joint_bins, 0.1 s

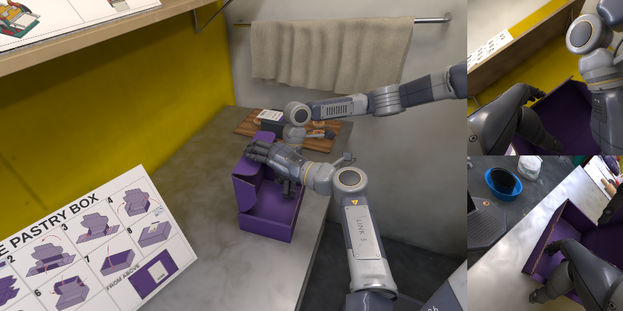R joints 32 56 -77 76 70 -80 -56, 485 -104 31, 4 -27 -96, -6 96 -28, 88, tips 15 -5 125, 24 98 125, 6 99 125, -10 40 66, -21 39 60. L joints 40 40 -99 108 -39 -58 77, 531 6 185, 73 -16 -67, -65 14 -75, 96, tips 15 12 123, 22 -101 126, 4 -106 125, -13 -107 122, -28 -101 104. Torso joints 637. Base. Camera 294 493 640, 45 -65 -61, -87 -49 -12

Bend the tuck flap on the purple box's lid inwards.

128 128 128 128 128 128 128 250 128 128 128 128 128 128 128 128 128 128 128 128 128 128 128 118 127 136 130 141 112 120 237 128 128 128 128 127 128 128 128 128 128 128 128 128 128 128 128 128 128 128
